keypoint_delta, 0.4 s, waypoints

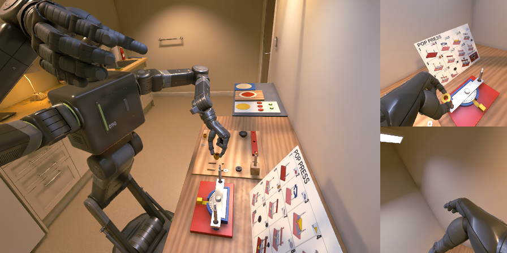R -83 31 262, 91 39 -11, -4 -18 -98, 96, tips 15 -12 123, 21 106 124, 4 106 125, -13 107 122, -28 104 102. L 61 523 659, -21 91 -37, -87 0 50, 10, tips 15 -29 124, 16 -64 125, 6 -45 62, -11 -42 56, -22 -42 51. Base. Camera 716, -5 50 86, 100 10 0

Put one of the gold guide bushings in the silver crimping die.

R500500500500500500500499500 L506512485513500493495500505t503484496i502516494m500500500r501501501l500500500 B500500500
